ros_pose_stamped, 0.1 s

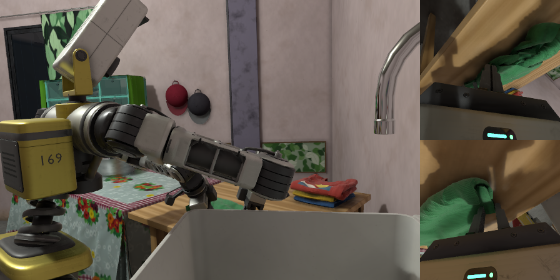R 412 -205 19, -26 23 -94, -66 -75 -1, 24. L 381 -114 36, 55 5 -84, 66 59 47, 2. Base. Camera -337 -827 400, 71 70 -12, 70 -71 -5
right_pose: {position: {x: 0.4125, y: -0.2049, z: 0.0191}, orientation: {x: -0.921, y: 0.347, z: 0.163, w: 0.065}}
right_gripper: {position: 0.0236}
left_pose: {position: {x: 0.3806, y: -0.1135, z: 0.0364}, orientation: {x: 0.426, y: 0.858, z: 0.150, w: 0.244}}
left_gripper: {position: 0.0019}
base: {forward: 0.0000, left: 0.0000, turn_left: 0.000}

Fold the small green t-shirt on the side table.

right_pose: {position: {x: 0.4131, y: -0.2042, z: 0.0166}, orientation: {x: -0.922, y: 0.348, z: 0.162, w: 0.061}}
right_gripper: {position: 0.0217}
left_pose: {position: {x: 0.3808, y: -0.1139, z: 0.0364}, orientation: {x: 0.426, y: 0.858, z: 0.150, w: 0.244}}
left_gripper: {position: 0.0000}
